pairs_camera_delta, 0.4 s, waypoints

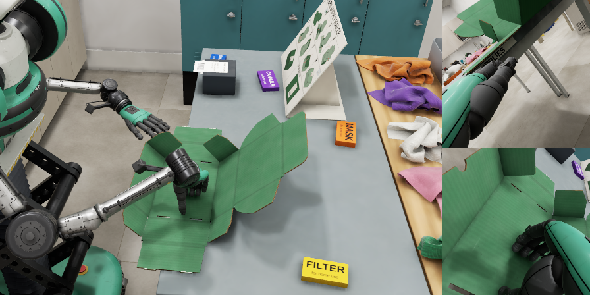R -91 134 1326, -3 80 60, 12 -59 80, 52, tips 15 14 124, 21 81 125, 4 81 125, -13 81 122, -28 83 110. L -244 -7 1683, 33 91 27, -67 3 74, 30, tips 55 -104 74, 27 -143 97, 4 -153 102, -17 -144 97, -40 -123 86. Base. Camera 1719, 2 -80 -60

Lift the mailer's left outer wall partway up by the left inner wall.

R: position x=-1 y=+14 z=+8 rotation rx=-0.5 ry=-0.4 rz=+0.6 grip=+4 thumb thumb_x=-1 thumb_y=-2 thumb_z=+1 index index_x=+1 index_y=+0 index_z=+0 middle middle_x=+1 middle_y=+5 middle_z=+3 ring ring_x=+0 ring_y=+0 ring_z=+0 | L: position x=+40 y=-1 z=-13 rotation rx=+0.2 ry=-0.3 rz=+0.1 grip=-1 index index_x=+0 index_y=+0 index_z=+0 ring ring_x=+0 ring_y=+0 ring_z=+0 little little_x=+0 little_y=+0 little_z=+0 | base forward=+1 left=+0 turn_left=+0.1
